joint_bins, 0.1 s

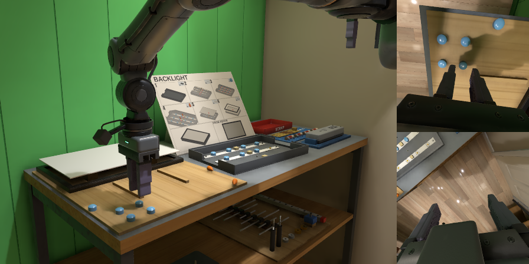R joints 149 20 -114 128 -52 43 -159, 318 -55 369, 0 0 -100, 0 -100 0, 94. L joints 88 110 -112 101 -66 -3 10, 203 636 52, 0 -1 -100, 94 35 0, 30. Torso joints 603. Base. Camera -516 736 342, 93 -31 -22, -31 -95 0

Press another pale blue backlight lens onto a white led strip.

128 128 128 128 128 128 128 255 128 128 128 128 128 128 128 80 128 128 128 128
